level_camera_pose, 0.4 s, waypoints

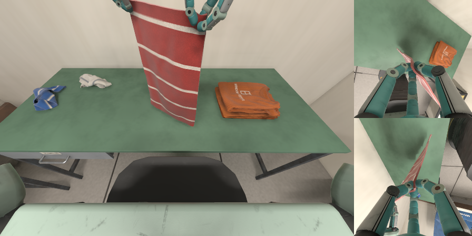R 50 68 316, -24 90 36, -62 15 -77, 2, tips 0 -3 148, 10 7 147, -8 7 147. L -141 68 467, 24 92 31, 57 -39 72, 0, tips 0 11 148, 4 -5 148, -6 -5 148. Base. Head 0 52. Camera 1363, 0 79 61, 100 0 0
R512517329476590536438515423002t500500500i500500500m500500500 L465517367524592531557461572000t500500500i500500500m500500500 B500500500 E500500

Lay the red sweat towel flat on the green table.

R503520325477592533421502438050t500535472i460476461m537476461 L465519373521594527575467557054t500464473i460525456m540525456 B500499500 E499500
